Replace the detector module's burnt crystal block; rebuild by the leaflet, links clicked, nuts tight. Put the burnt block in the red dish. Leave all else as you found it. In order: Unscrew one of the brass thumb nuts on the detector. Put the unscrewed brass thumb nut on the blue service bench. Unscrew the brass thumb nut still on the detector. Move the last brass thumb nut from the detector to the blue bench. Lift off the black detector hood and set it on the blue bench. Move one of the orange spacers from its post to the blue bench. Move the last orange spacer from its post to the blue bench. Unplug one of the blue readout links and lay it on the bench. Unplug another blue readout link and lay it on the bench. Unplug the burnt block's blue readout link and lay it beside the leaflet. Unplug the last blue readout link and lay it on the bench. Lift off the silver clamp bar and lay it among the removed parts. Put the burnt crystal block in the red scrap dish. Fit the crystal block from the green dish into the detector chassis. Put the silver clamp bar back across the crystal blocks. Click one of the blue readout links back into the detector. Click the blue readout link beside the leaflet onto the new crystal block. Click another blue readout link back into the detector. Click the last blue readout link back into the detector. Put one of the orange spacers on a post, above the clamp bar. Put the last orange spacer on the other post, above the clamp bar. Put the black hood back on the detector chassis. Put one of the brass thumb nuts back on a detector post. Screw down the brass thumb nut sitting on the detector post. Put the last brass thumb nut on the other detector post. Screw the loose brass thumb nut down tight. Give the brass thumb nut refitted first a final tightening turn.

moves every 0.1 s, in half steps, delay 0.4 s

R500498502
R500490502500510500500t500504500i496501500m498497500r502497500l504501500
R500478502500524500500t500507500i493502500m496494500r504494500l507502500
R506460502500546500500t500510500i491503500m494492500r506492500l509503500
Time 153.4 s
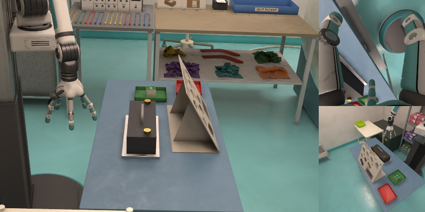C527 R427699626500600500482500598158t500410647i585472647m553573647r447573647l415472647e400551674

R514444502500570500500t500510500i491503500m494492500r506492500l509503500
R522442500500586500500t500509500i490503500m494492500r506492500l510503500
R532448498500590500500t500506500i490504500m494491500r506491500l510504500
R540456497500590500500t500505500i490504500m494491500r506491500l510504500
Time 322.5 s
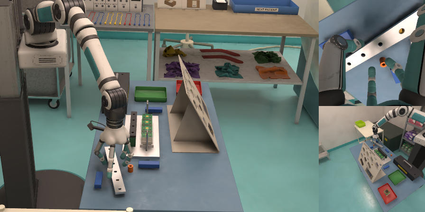C527 R470728596500600500597500524057t500464647i611464631m522530647r479530647l387463629e422609666

Rt500500501i503499497m499499500r501500500l498500498
Rt500502500i502499498m498498500r502498500l499500499
R498500502t500492504i504499496m503505503r496505503l497499497
R498514502l496499496
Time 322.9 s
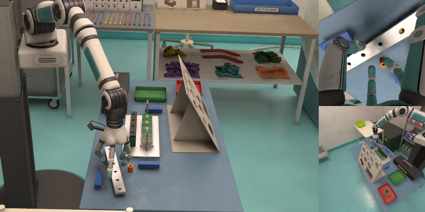C527 R470728596500600500597500524049t500468646i610465632m520527646r481526646l389464631e422609666

R500530502i504499496l496499496
R500532502i502499497
R498526502l497499497
R498512502
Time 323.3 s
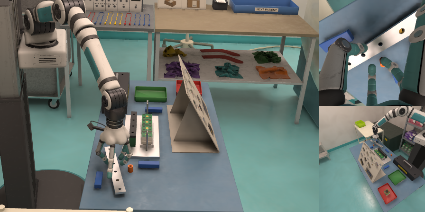C527 R470729596500600500597500524040t500472645i610465632m517523645r484523645l390464632e422609666

Ri502499498
R498498502i502499498
Ri505498496
Rt500503500m499499500r501499500l499499498
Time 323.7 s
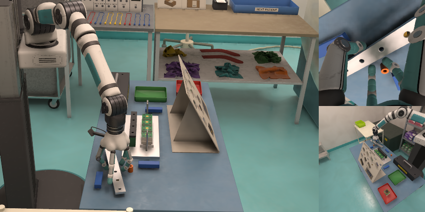C527 R470735596500600500597500524048t500468647i609465633m518526646r481526647l389464631e423614665

Rt500506500m497496500r503496500
Rm495493500r505493500
Rt500506500i501500499m497496500r503496500
Rt500501499m497496500r503496500
Rt500511495i498501502m496493496r504493496l497499497
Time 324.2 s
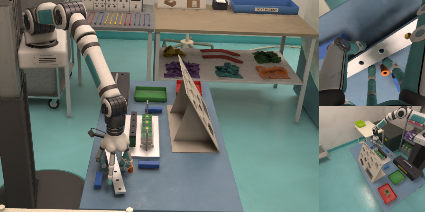C527 R470736596500600500597500524047t500468647i611464631m518526647r481526647l389464631e423614665

Rt500520490i494502505m491486492r509486492l499500500
Rt500527484m488481487r513481487l503501502
Ri494502505m489482489r511482489l505502504
Rt500526485i494502505m490481489r510481489l506502505
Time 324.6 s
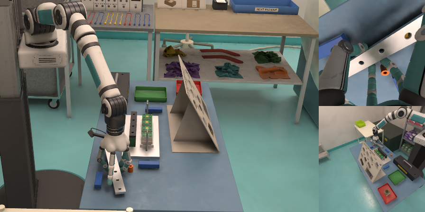C527 R470736596500600500597500524038t500473647i613463629m515522647r485522647l391464633e423614665

R498492500i494502505m491481489r508481489l506502505
R498476500i494502504m492480489l506502504
R500454504i494502504r507480489l503501502
R504424514500504500500i494502504m493480489l501501501
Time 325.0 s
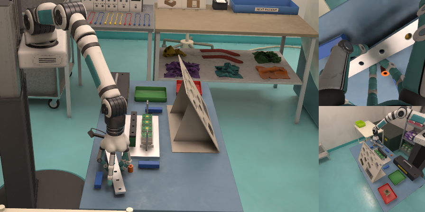C527 R470736596500600500597500524033t500475646i606465634m512521645r488521645l395466636e423614665

R510402528500506500500i493502504l503501502
R519404550500508500500i493502504r506480489l503501502
R527418570500508500500m493479489l501500500
R533438583500508500500i496502502m494479489l501500500
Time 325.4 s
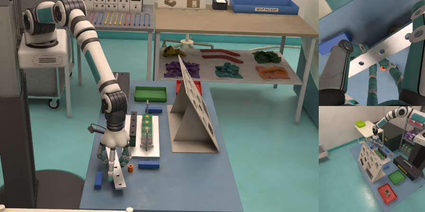C527 R471730597500600500597500523033t500475646i599468640m512521645r488521645l401467640e423611666

R538456593502508500500i497501501l502501501
R542472601502508500500r505480490l504501502
R542482603500508500500l504502502
R542490603500508500500
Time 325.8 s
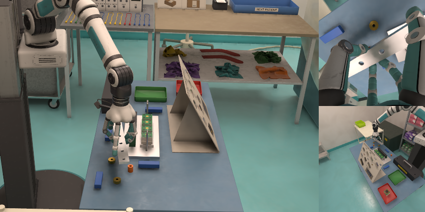C527 R475712606500600500598500518033t500475646i593470644m512521645r488520645l403468642e422595675

R542494603502510500500m495479490r504479490l504501502
R542496603502508500500
R542498603500508500500l503501501
R540500599500508500500
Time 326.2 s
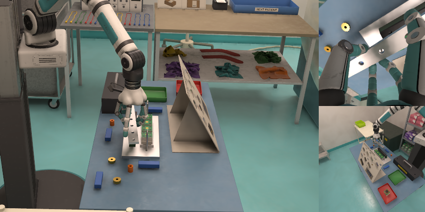C527 R485705631500600499599500511032t500475646i589471645m512520645r488520645l407470643e424584687

R533504587502506500500
R519512552
R504518516m496479490r503479491
R496514500
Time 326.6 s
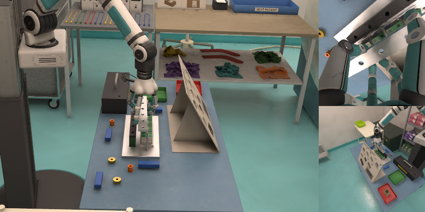C527 R494705651500600499600500505032t500474647i590471645m512520645r487520645l410470645e428580698

hold
hold
R498496500m497479490r502479490
hold
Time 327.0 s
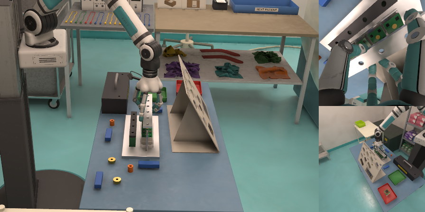C527 R499709663500600500600500502033t500474647i590471645m513520646r487520646l411471645e432580702

hold
hold
R498496500
Rt500527484m498479490r501479490
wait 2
R498510500
R498522502
R498526502m499479491r500479491
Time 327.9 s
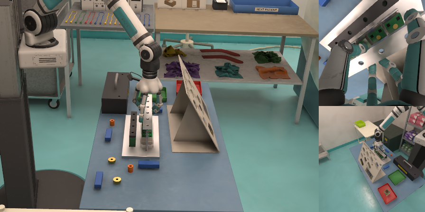C527 R499709663500600500600500502033t500474647i590471645m513520646r487520646l411471645e432580702

R498524502
R498524500
R498524500
R498526500
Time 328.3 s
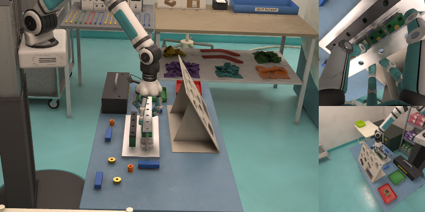C527 R499713663500600500600500502033t500474647i590471645m513520646r487520646l411471645e433582701

R498526502
R498524502
R498520502m500479491r499478491
R498508500
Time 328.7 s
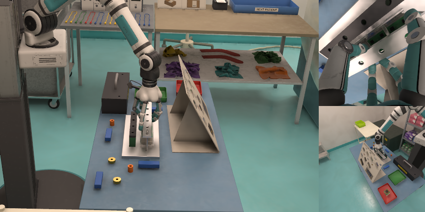C527 R499718663500600500600500502033t500474647i590471645m513520646r487520646l411471645e435585700

hold
hold
R496502502500498500500t500515493m498491496r501490496
Rt500501500m500499500r501500500
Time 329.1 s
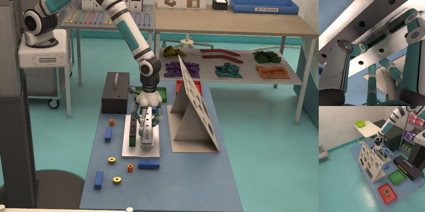C527 R499724663500600500600500502033t500474647i590471645m513519646r487519646l411471645e438589699

Rt500499500m501500500r500501500
R498502500m501501500r499501500
Rt500500499
Rt500500499m502501500r498501500l500501500
Rt500497499i502500499m504505501r495505501l498500499
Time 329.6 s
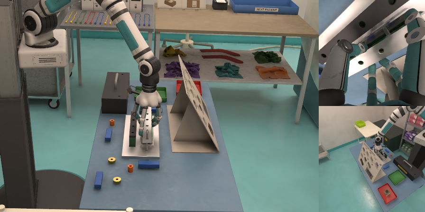C527 R499724663500600500600500503034t500473647i590471645m513520646r487520646l411470645e438588699

R496498502t500496499i512496493m506506501r493507501l490498495
R496484502i516495490m507507502r492508502l484496491
R494470500t500499500i514496491l484496490
R480464498t500501500i510497493m501501501r499501501l487496491
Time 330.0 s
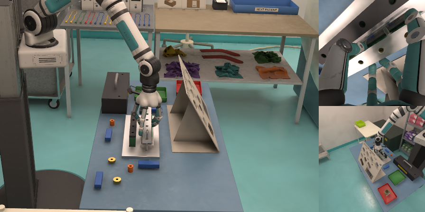C527 R499725663500600500600500503036t500470647i590470645m514520645r487520645l411470645e438589698

R458468497i507498495r501499500l491497493
R430480493500502500500i506498495l494498495
R410492492i505498496m499499500
R402498490i503499497r501499500
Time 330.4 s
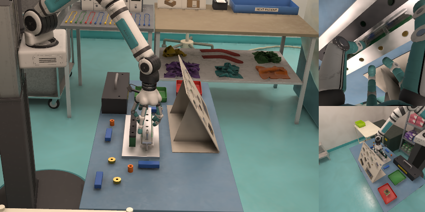C527 R499722663500600500600500503051t500467646i603466637m520527646r480527646l397467637e436587699

R400500490
R402510490
R410522492500502502500
R434540493
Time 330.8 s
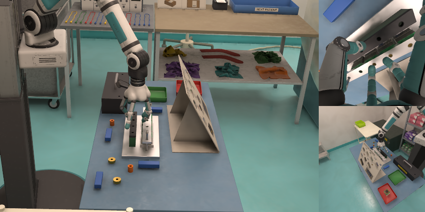C527 R485717661500600500600500502049t500468646i611464631m519526647r481527647l388464630e428579699

R462550497
R482544500
R494528500
R498514500
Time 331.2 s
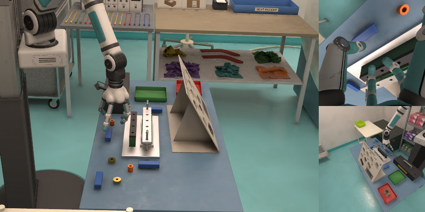C527 R466719659501600500600499502048t500468646i612463629m519526647r481526647l388464630e420574697

hold
hold
hold
Rt500503500m497497500r502497500
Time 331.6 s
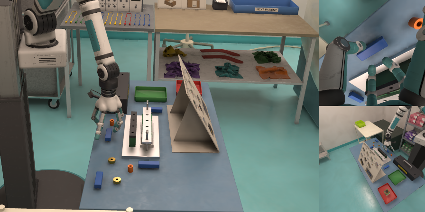C527 R458729658500600500600500501048t500468646i612463629m519526647r481526647l388464630e422578692

Rt500504500m496496500r503496500
Rt500504500m496496500r503496500
R498500500t500504500m498496500r503496500
R500514502t500503499m498497499r502498499
R500528502498498498500t500511496i498501502m494491496r506492496l502500502
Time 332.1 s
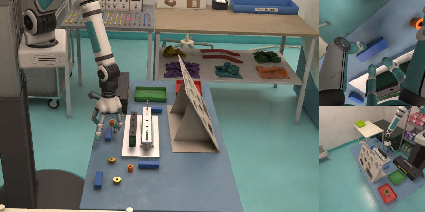C527 R458730658500600500600500501045t500469646i612463629m518525647r482525647l388464630e422579692

R500530502t500501500i501500500m500499500r500499500l499500499
R498524502t500505498i498501502m496495498r503495498l501500500
R498512500t500496503i501500499m503504502r498503502l499500498
Rt500497502m502503501
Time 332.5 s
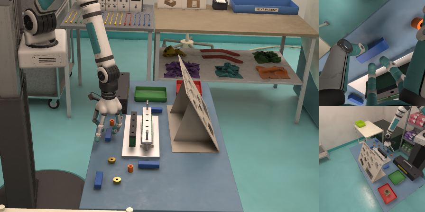C527 R458732658500600500600500501036t500474646i612463629m515521647r485521647l388464630e423580691

R500498500500500500500
Rl500500501
R498498502t500502500m499499500r500499500l499500500
Rt500506500m497496500r503496500
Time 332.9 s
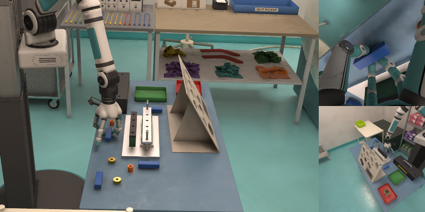C527 R459737658500600500600500502029t500477646i612464630m513518646r487518645l389464630e425583689

Rm495493500r505493500
Rt500505500m497496500r503496500
Rt500501500r500500499
Rt500505497i499500501m499498498r501498498l499499498
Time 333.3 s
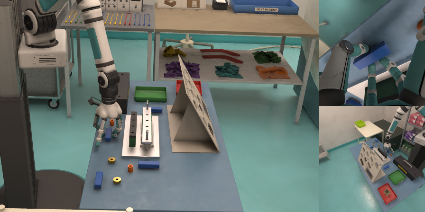C527 R459737658500600500600500502033t500475647i613464629m514520647r486520646l387463629e425583689

Rt500508496i496501503m497495497r503495497l501500501
Rt500508496i494502505l505501504
Ri494502505l506502505
Ri494502505l506502505
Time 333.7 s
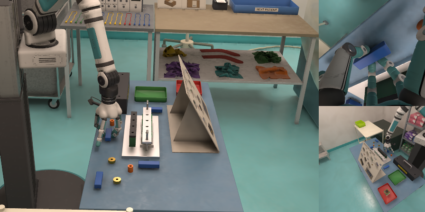C527 R459737658500600500600500502025t500479648i613464629m511516647r488517647l389465631e425583689

R498494500i494502505l506502505
R498480500i494502504r502495498
R500460502500506500500i494502504
R508434510500536500500i493502504
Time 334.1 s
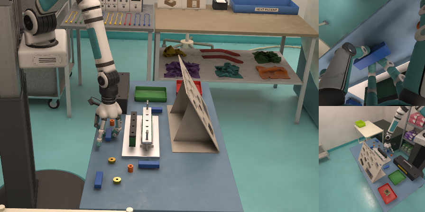C527 R459737658500600500600500502023t500480647i607465634m511516647r489516646l395466636e425583689

R520414518500568500500i494502504
R534418527500582500500i494502503
R549432537500584500500i495502503
R559452543502584500500i495501503
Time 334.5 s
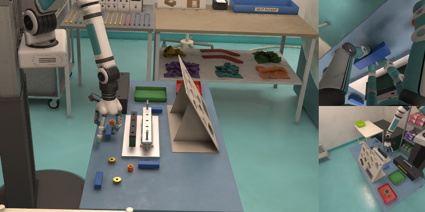C527 R459731658500600500600500496023t500480647i600468639m511516647r489516646l400467640e423580691

R563468547502582500500
R565480549500580500500i496501502m498494498
R571488553500580498500
R567500551500576498500
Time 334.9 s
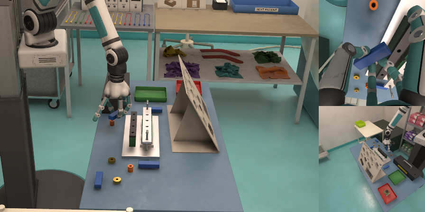C527 R468714665500600499579499439023t500480647i593470643m511516647r489516646l400467640e419571701

R553520541500564500500
R534534527502546500500
R516534512502524498500
R502522502
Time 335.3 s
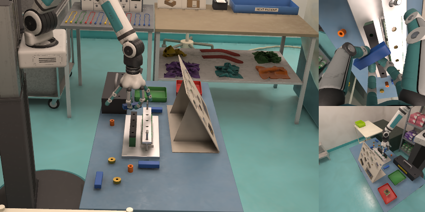C527 R484711676500600499529499404023t500480647i589471645m511516647r489516646l400467640e424571708

R496510500
hold
hold
R498506500
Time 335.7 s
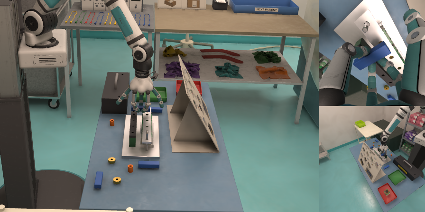C527 R491717681499600500501500400023t500480647i589471645m511516647r489516646l400467640e431576709

R500516500500498500500t500514492i504499498m494489493r505489494l498499499
R500520500t500524485i505499498m489481487r510482489
R498520500t500530479i503499499m486477482r514478484
R498516500i499500500r513478484l501500500
